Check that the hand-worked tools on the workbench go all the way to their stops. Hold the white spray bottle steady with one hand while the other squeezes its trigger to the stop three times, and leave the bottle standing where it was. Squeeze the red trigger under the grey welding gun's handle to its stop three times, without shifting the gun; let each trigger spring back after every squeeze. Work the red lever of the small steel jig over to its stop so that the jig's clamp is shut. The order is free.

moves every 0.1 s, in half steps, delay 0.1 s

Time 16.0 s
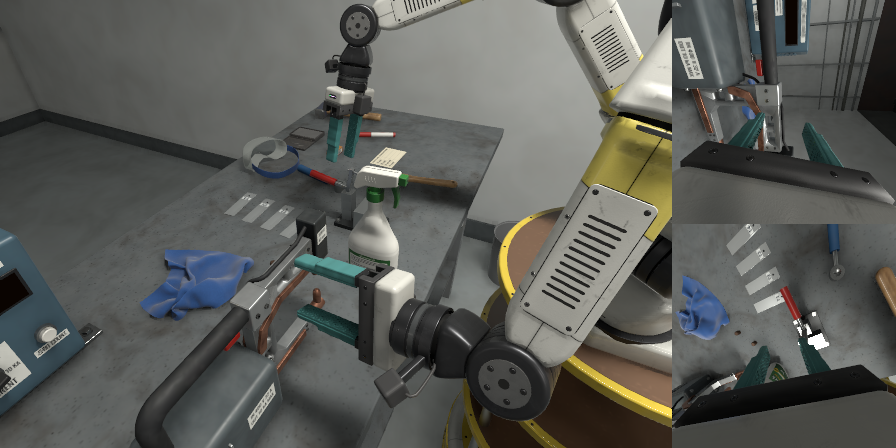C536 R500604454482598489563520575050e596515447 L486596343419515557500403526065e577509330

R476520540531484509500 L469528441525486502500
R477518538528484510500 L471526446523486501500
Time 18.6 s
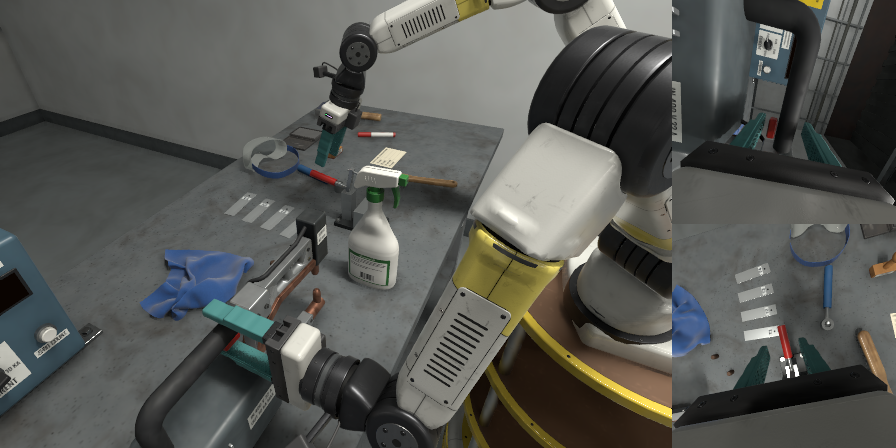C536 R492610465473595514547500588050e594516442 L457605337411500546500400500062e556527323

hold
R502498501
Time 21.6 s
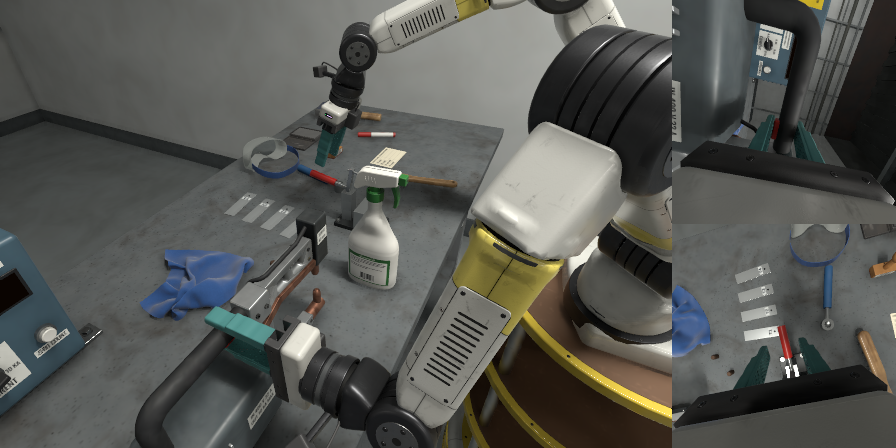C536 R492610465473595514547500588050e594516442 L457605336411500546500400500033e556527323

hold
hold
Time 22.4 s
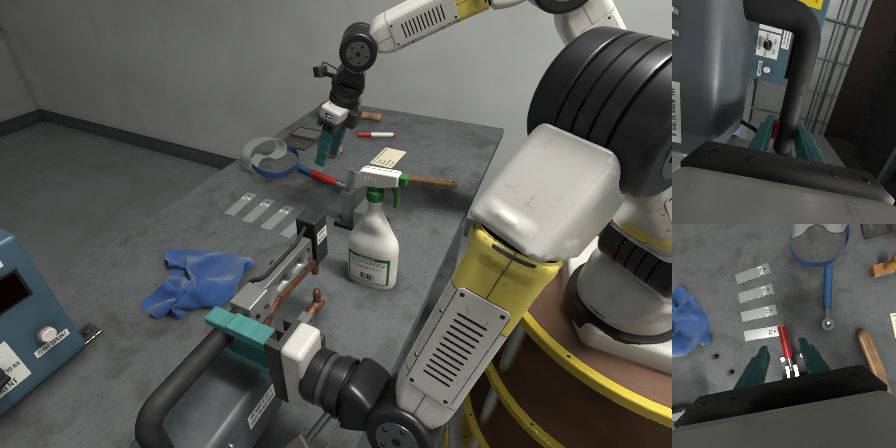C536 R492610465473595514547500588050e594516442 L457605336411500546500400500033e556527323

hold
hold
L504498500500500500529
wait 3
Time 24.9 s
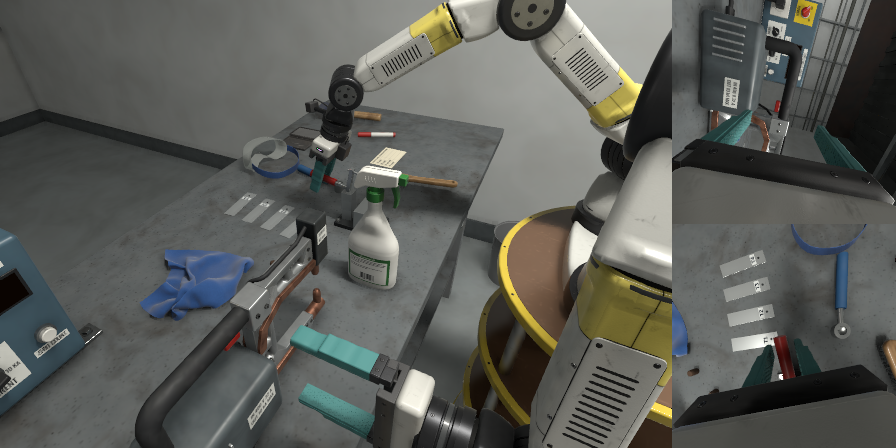C536 R487631468473595515547500588035e583526444 L487605321412500547500400500110e568523314

hold
hold
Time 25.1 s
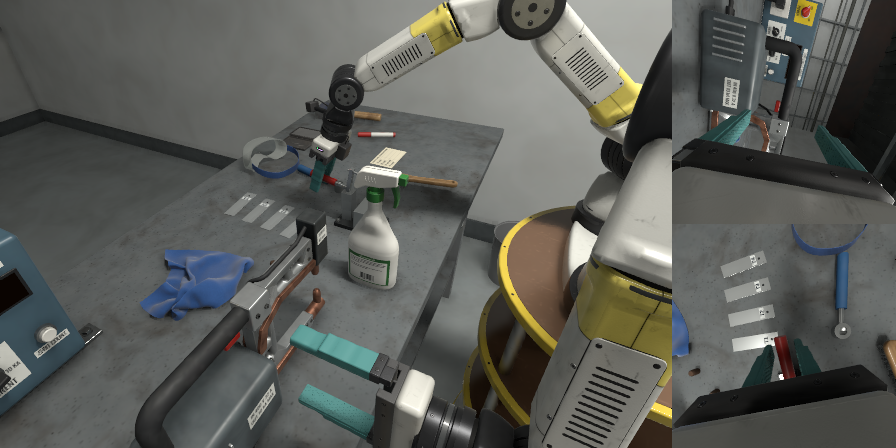C536 R486630468473595514547500588035e583526444 L487605321412500547500400500110e567523314

hold
L504498500
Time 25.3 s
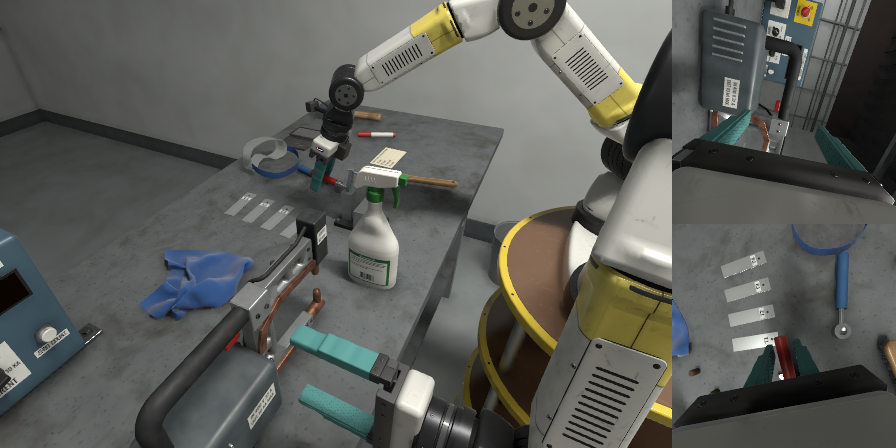C536 R486630468473595514547500588021e583526444 L487605321412500547500400500110e567523314

hold
hold
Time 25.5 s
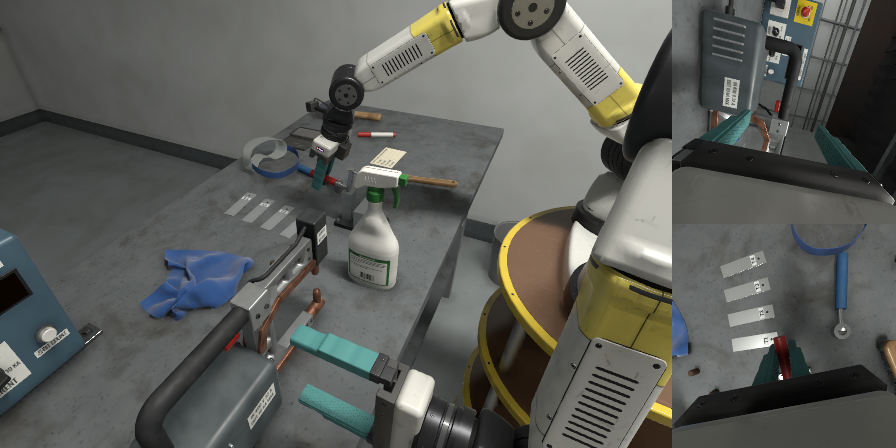C536 R487630468473595514547500588018e583526444 L487605321412500547500400500110e568523314

R503498499500500500493 L502498501
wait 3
R505486498501500503500
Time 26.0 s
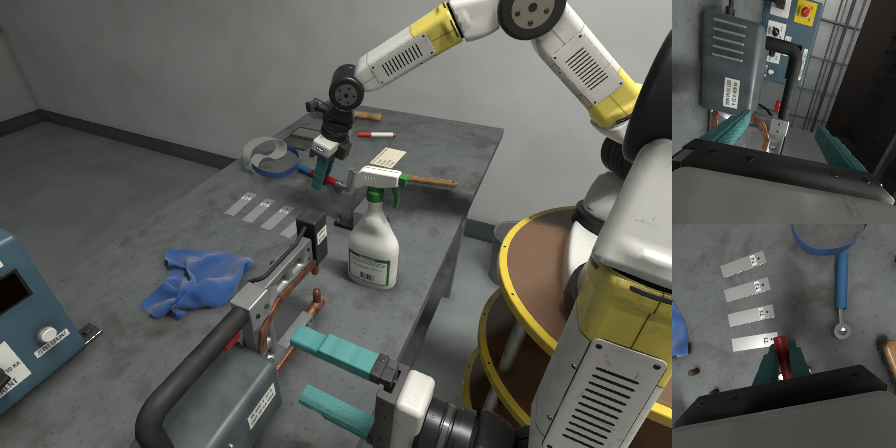C536 R487630468473595514547500588018e583526444 L487605321412500547500400500110e567523314

R508472497503500503500
R517456492502500505500
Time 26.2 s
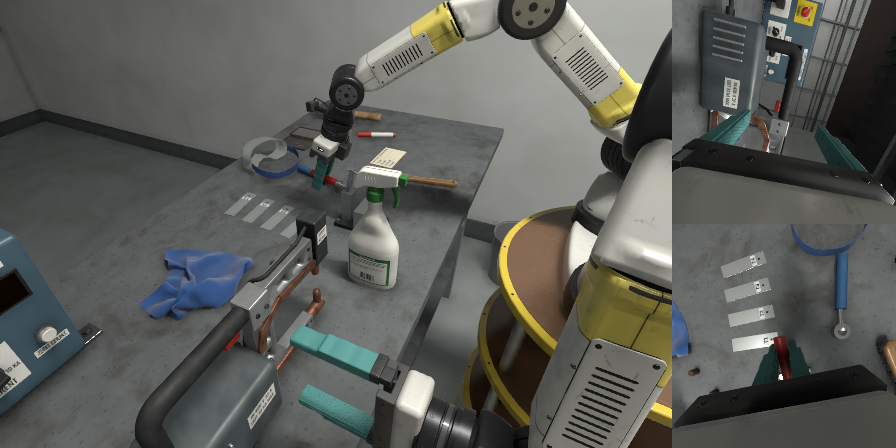C536 R487630468472595515547500588018e584526443 L487605321412500547500400500110e567523314

R524448489503500508500
R534448482504502506500
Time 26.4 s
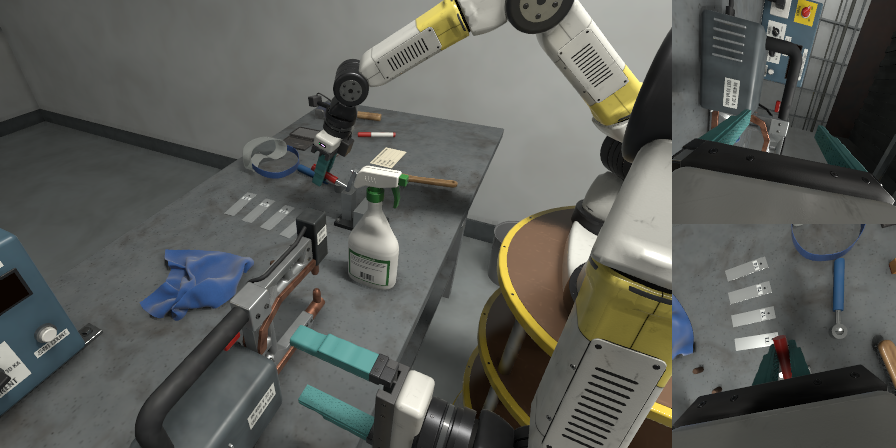C536 R488626467470594516547500588018e587522443 L487605321412500547500400500110e567523314

R542454479505502504500
R545462476504500506500
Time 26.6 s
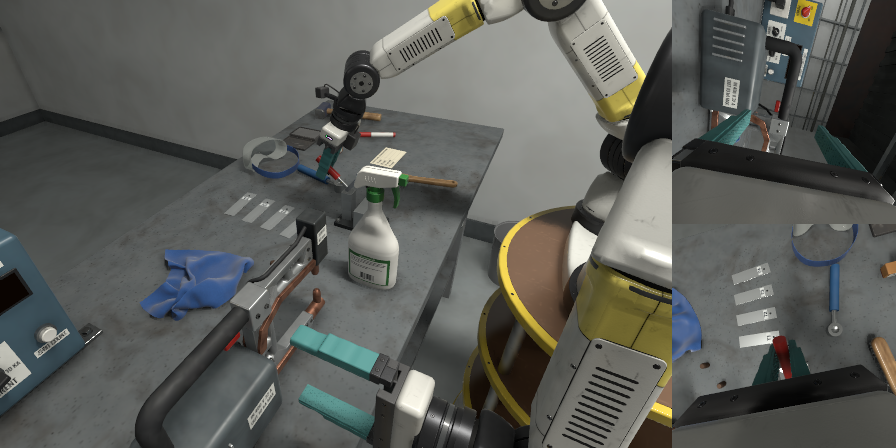C536 R491620466466592518547500588018e592518440 L487605321412500547500400500110e568523314

R548472475504500506500
R545482476502500505500
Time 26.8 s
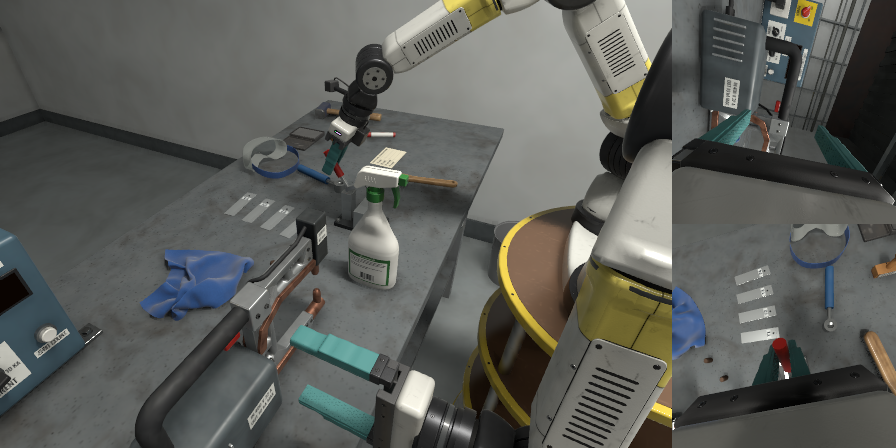C536 R495616464463591520547500588018e597513438 L487605321412500547500400500110e567523314

R539490480
R531494483500498500500
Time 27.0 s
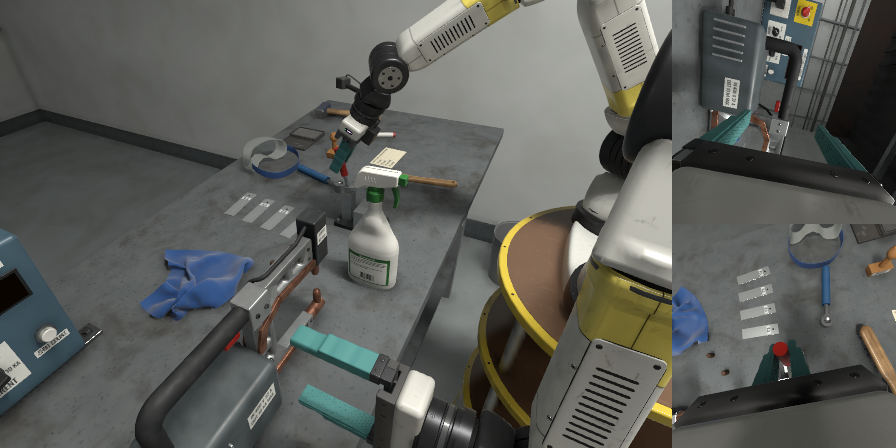C536 R499614461461590521547500588018e602510435 L487605321412500547500400500110e567523314

R525498487500500500500
R517498492500500500504
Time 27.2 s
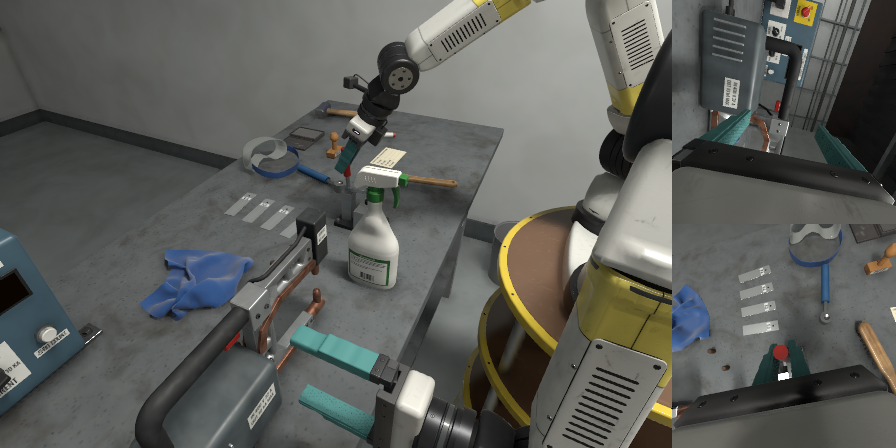C536 R502614460460589521547500588018e605508434 L487605321412500547500400500110e567523314

hold
hold
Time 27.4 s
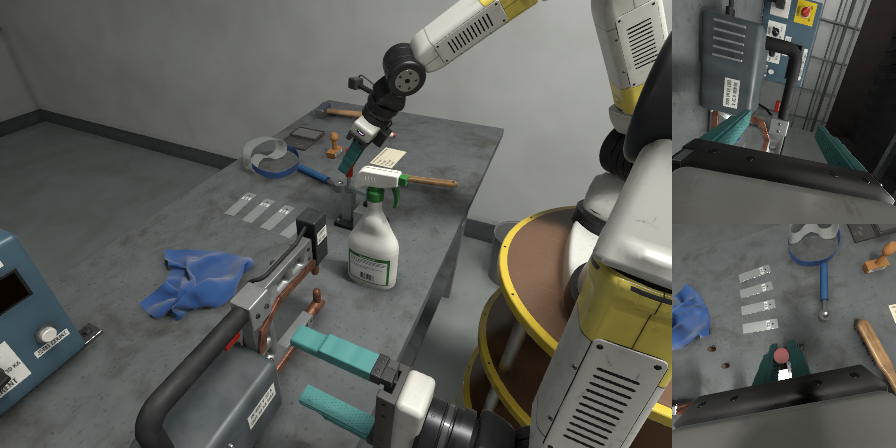C536 R503614459459589522547500588018e606507433 L487605321412500547500400500110e567523314

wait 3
R504498502500500500500
hold
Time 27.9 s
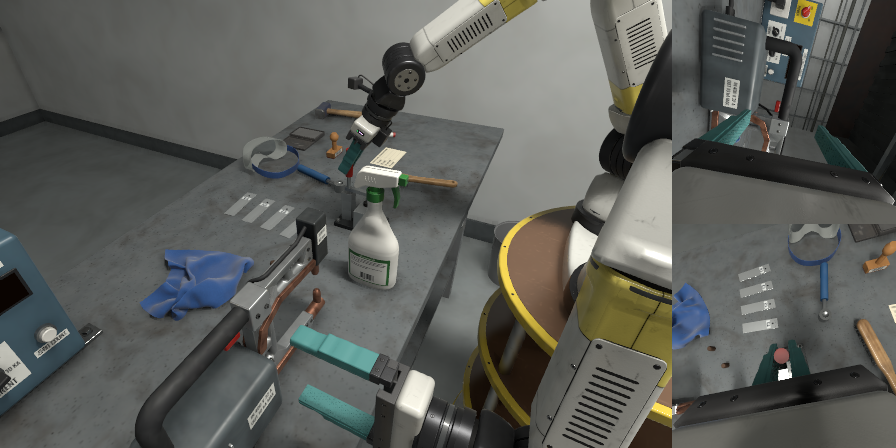C536 R503614459459589522547500588018e606507434 L487605321412500547500400500110e567523314

hold
hold
R502498501500500500530
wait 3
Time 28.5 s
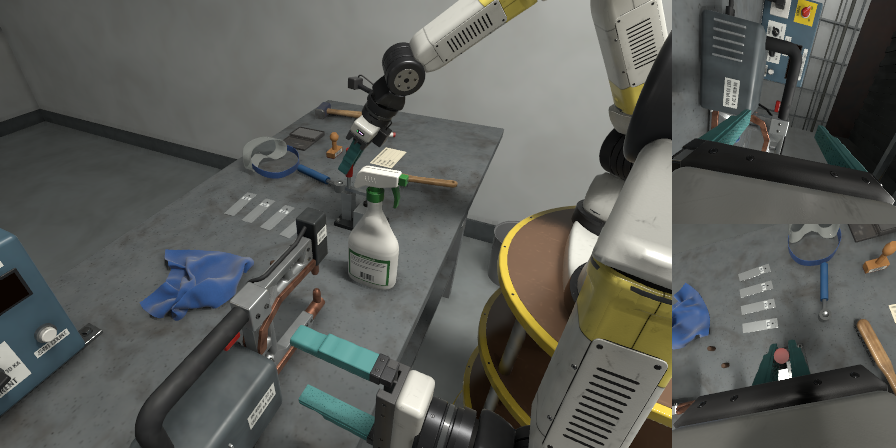C536 R503614459459589522547500588018e606507434 L487605321412500547500400500110e567523314

hold
hold
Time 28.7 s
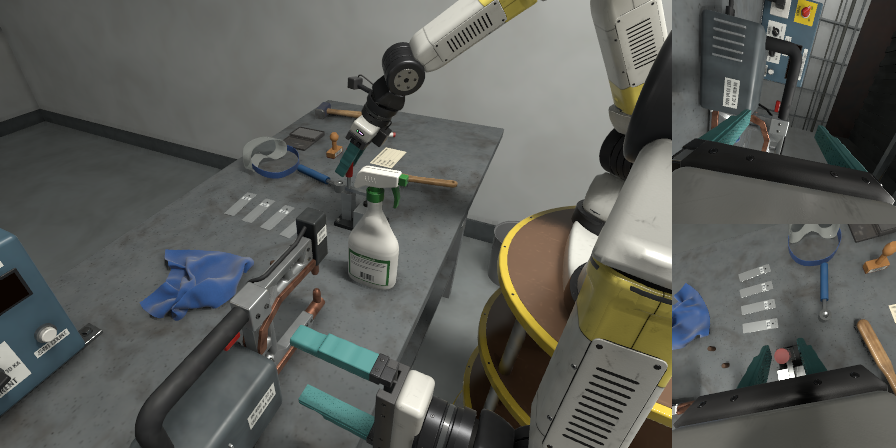C536 R503614459459589522547500588048e606507434 L487605321412500547500400500110e567523314

R507490499500500500509
R517470492
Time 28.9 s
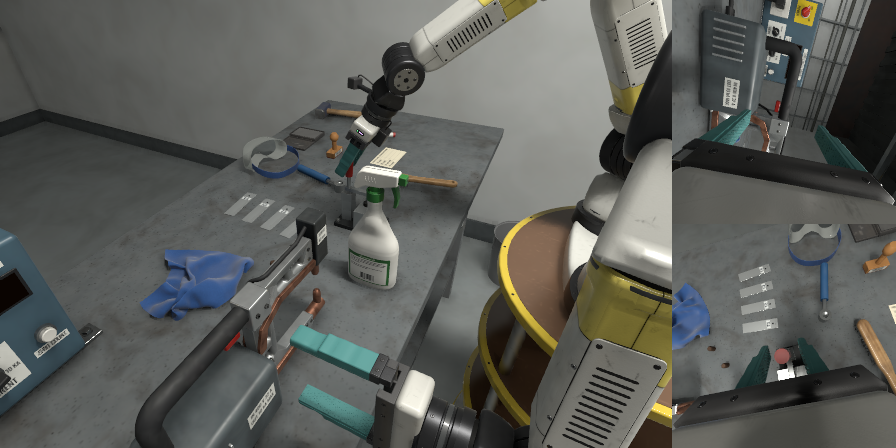C536 R503614459459589522547500588048e606507434 L487605321412500547500400500110e567523314

R525448487500500500519
R530428487
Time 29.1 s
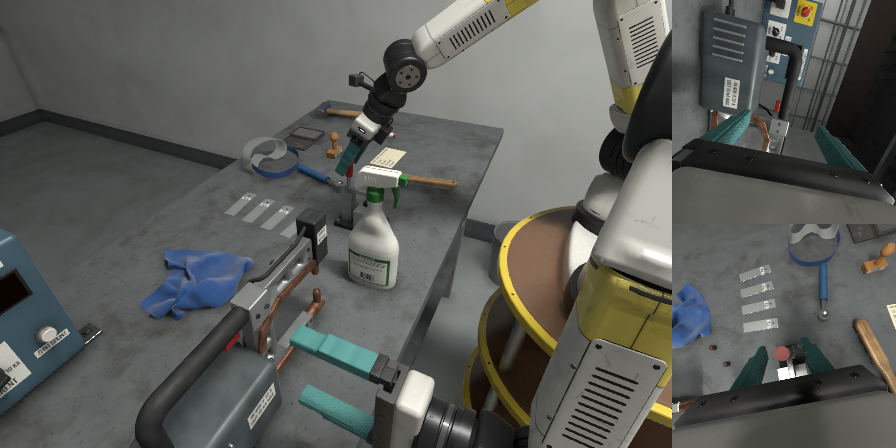C536 R504611458459589522547500588057e608506434 L487605321412500547500400500110e567523314

R530414487498500499523
R529410489
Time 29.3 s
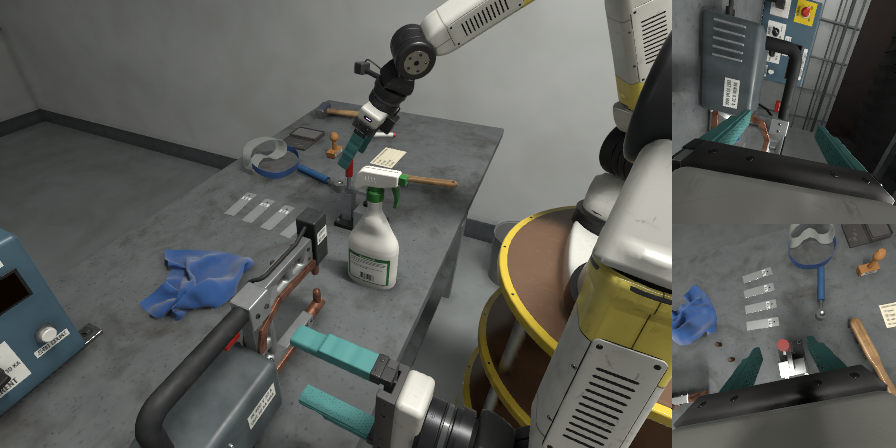C536 R507603457459589522547500588076e614503434 L487605321412500547500400500110e567523314

R524418489501500498513
R519438491
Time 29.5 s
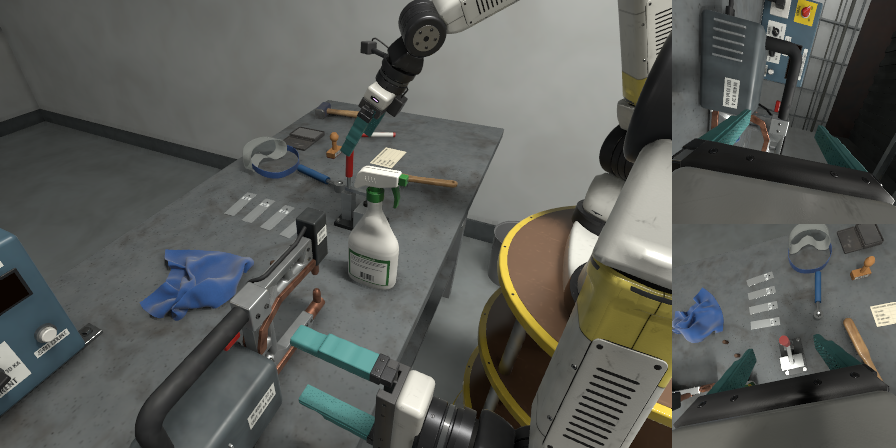C536 R510593455459589521547501588099e620501435 L487605321412500547500400500110e567523314

R512460497
R507480499
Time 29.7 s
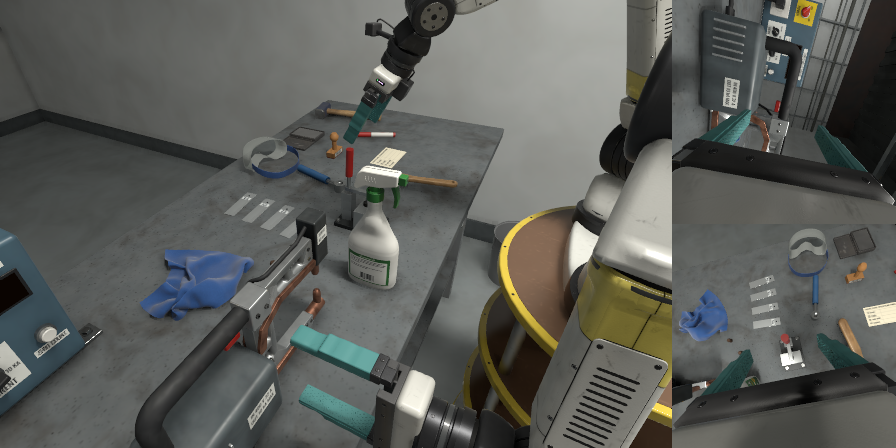C536 R512586454460589521547500588109e624499435 L487605321412500547500400500110e567523314

hold
hold
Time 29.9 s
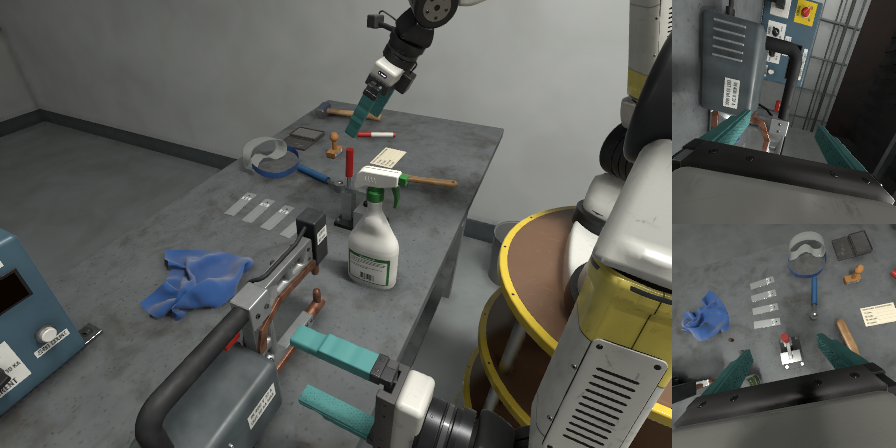C536 R513584454460589521547500588109e625499435 L487605321412500547500400500110e567523314

R504500502
hold
hold
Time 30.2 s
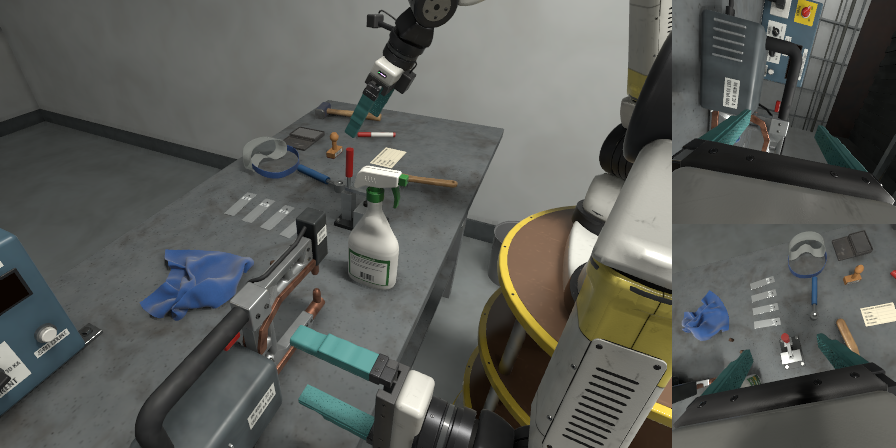C536 R513584454460589521547500588109e625499435 L487605321412500547500400500110e567523314

hold
R506500502
hold
R504498502
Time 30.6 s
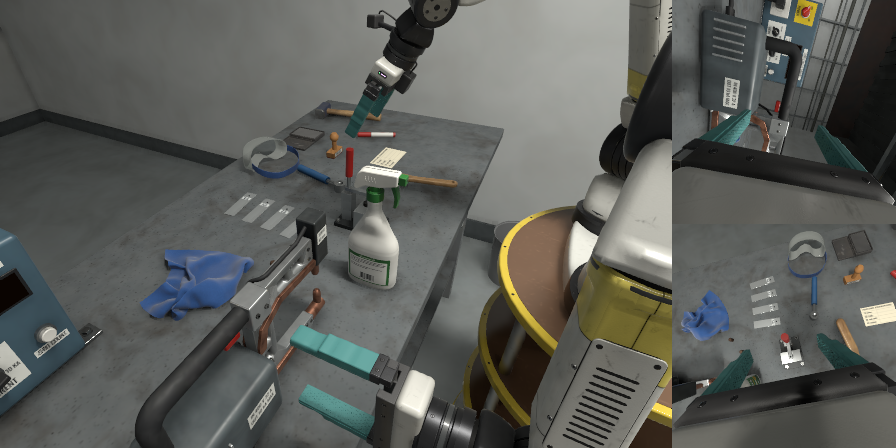C536 R513584454460589522547500588109e625499435 L487605321412500547500400500110e567523314

hold
hold
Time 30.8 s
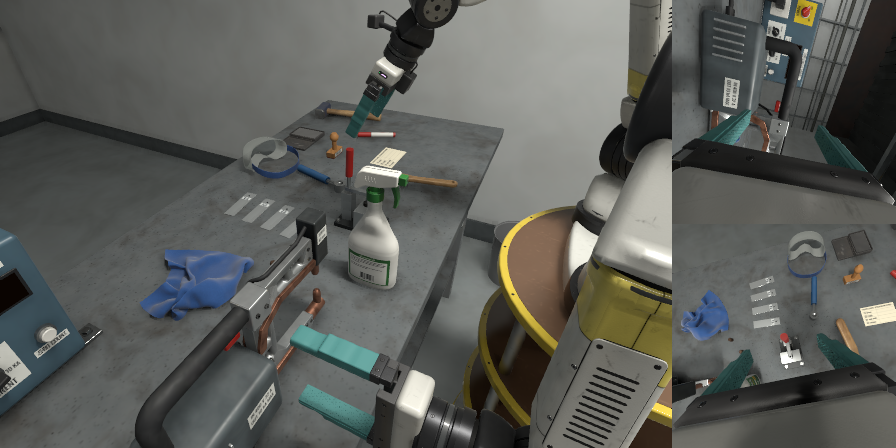C536 R513584454460589522547500588109e625499435 L487605321412500547500400500110e567523314

hold
hold
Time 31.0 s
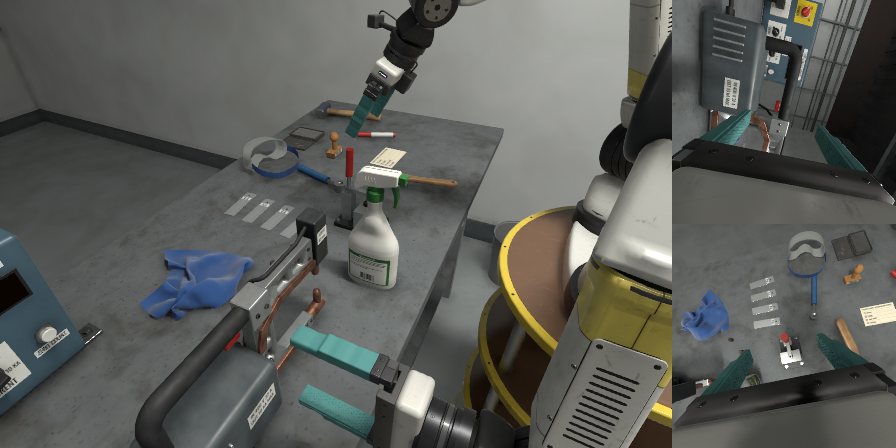C536 R513584454460589522547500588109e625499435 L487605321412500547500400500110e567523314

hold
hold
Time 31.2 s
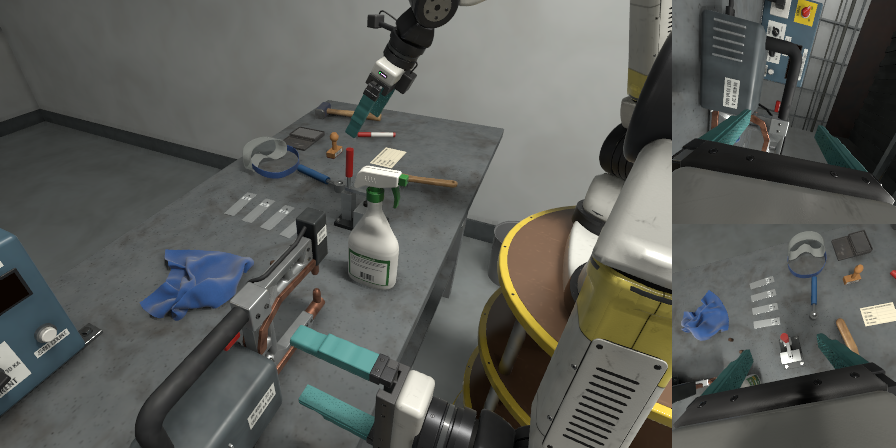C536 R513584454460589522547500588109e625499435 L487605321412500547500400500110e567523314

hold
hold
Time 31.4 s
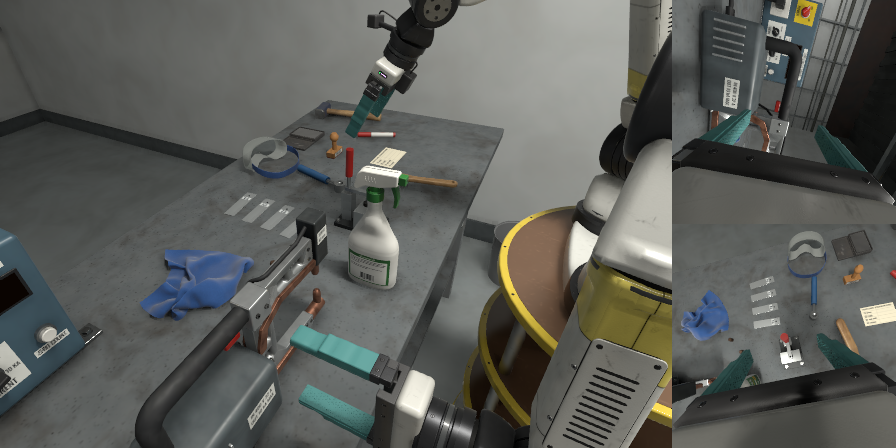C536 R513584454460589522547500588109e625499435 L487605321412500547500400500110e567523314

done
